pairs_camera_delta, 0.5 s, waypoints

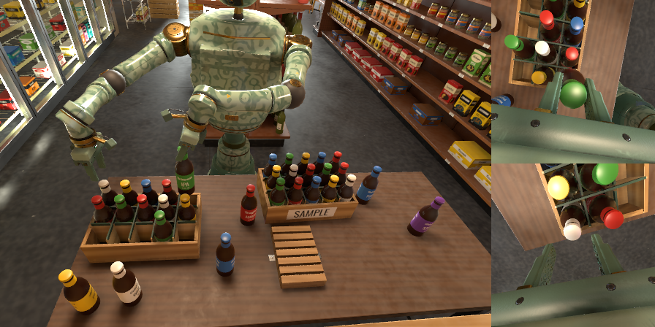R -487 25 885, -7 74 67, 1 67 -74, 52. L -210 -32 864, -46 67 58, -3 -67 74, 30. Base. Camera 898, 6 -75 -66

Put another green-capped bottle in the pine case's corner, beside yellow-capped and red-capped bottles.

R: position x=+0 y=+0 z=+0 | L: position x=-5 y=+65 z=+58 rotation rx=-0.1 ry=+1.3 rz=+0.1 grip=-10 | base forward=+0 left=+0 turn_left=+0.0
